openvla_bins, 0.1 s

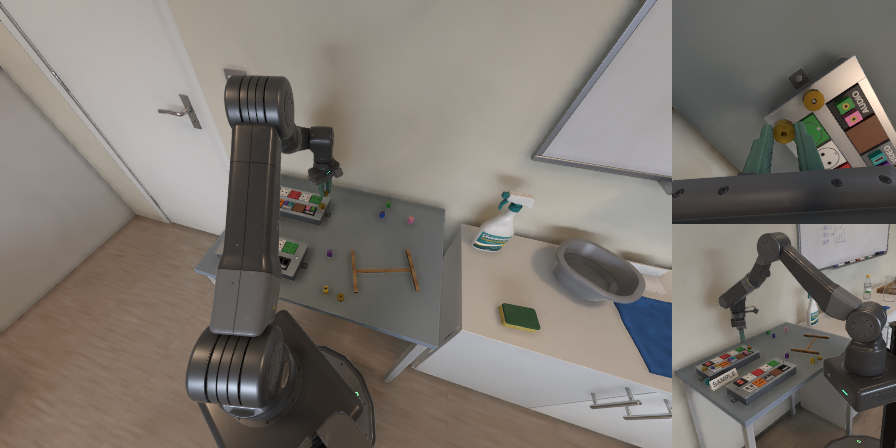R -42 -126 961, 0 65 76, -76 50 -42, 22. Base. Head -43 50. Camera 737, 0 -64 -77

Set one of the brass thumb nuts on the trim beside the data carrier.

114 134 123 128 119 117 27 128 128 128 128 128
